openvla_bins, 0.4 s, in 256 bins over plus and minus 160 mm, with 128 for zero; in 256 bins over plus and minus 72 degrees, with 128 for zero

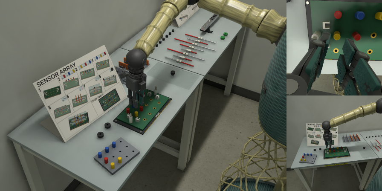R -33 26 1437, -1 77 64, 72 -44 54, 24. Camera 1058, 1 -77 -64

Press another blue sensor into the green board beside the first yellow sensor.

95 168 77 128 127 127 55
